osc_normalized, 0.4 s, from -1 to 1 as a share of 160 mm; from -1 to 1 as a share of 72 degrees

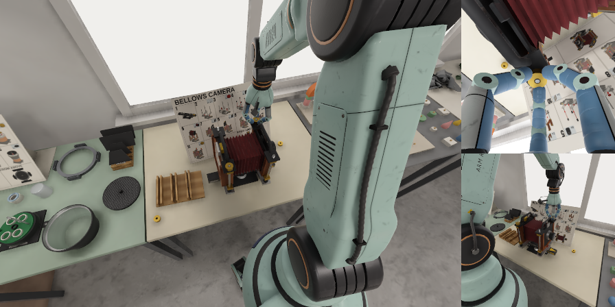R 441 -139 256, 1 -1 -100, 95 30 1, 19, tips 0 -17 146, 15 6 146, -15 11 146. Base. Camera 33 177 771, 50 -26 -83, -46 -89 0

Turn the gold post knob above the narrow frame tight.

[0.000, 0.000, 0.000, -0.001, 0.000, 0.066, 0.64, 0.000, -0.096, 0.032, 0.140, 0.027, 0.057, -0.103, 0.102, 0.057, 0.000, 0.000, 0.000]
